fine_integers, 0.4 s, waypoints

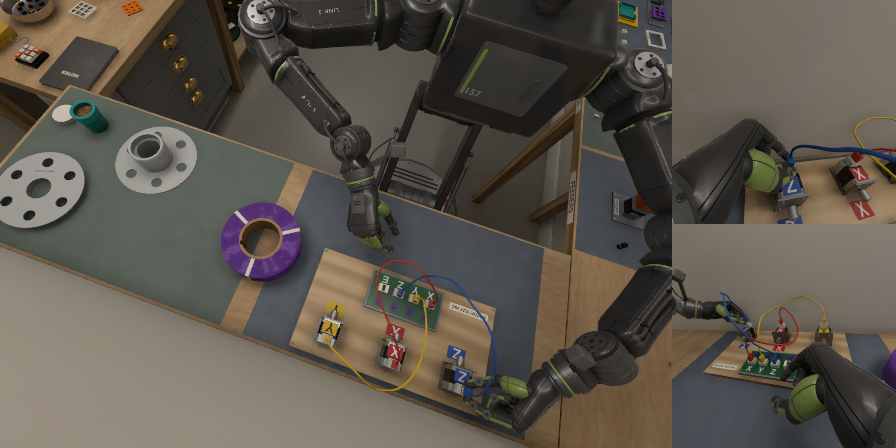R 462 -112 93, 6 72 -69, 100 -4 4, 14, tips 14 26 124, 15 67 125, 6 44 74, -10 40 66, -21 39 60. L 698 114 87, 9 -73 -68, -99 -10 -3, 3, tips 16 -34 124, 16 -59 126, 7 -45 63, -10 -43 56, -22 -42 51. Base. Camera 702 -200 717, -35 -5 -94, -33 94 7
46220,-11191,9263,-17807,-17487,-8034,1399,1448,2626,12398,1484,6690,12507,631,4360,7387,-992,4013,6637,-2105,3919,5971,69816,11367,8672,18284,-16771,8273,287,1618,-3426,12445,1616,-5914,12640,678,-4513,6295,-989,-4289,5597,-2181,-4172,5059,0,0,0

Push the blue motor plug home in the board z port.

46229,-11210,9258,-17809,-17490,-8031,1368,1445,2642,12395,1462,6646,12501,620,4403,7432,-997,4044,6655,-2161,3899,5902,69749,11258,7999,18289,-16775,8257,0,1677,-4726,11996,1768,-4506,12186,675,-4517,6291,-1010,-4265,5578,-2104,-4090,5105,-1,-2,1
